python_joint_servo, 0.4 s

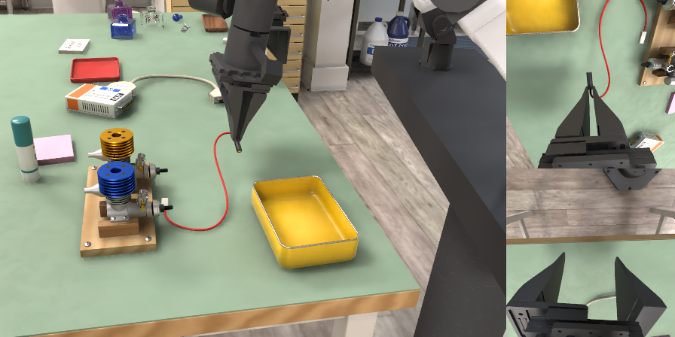R joints 0 27 94 59 87 -3, 397 -295 59, 0 4 -100, -6 100 4, 75. L joints 30 47 57 67 97 -45, 493 111 73, 19 4 -98, 95 27 19, 7. Camera 505 824 435, -5 -86 -51, -100 3 4
right.servo_j([0.000, 0.466, 1.635, 1.036, 1.527, -0.059])
right.gripper.move(0.075)
left.servo_j([0.524, 0.827, 1.002, 1.172, 1.700, -0.782])
left.gripper.move(0.007)

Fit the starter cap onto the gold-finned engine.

left.servo_j([0.456, 0.699, 1.150, 0.962, 1.608, -0.718])
left.gripper.move(0.000)
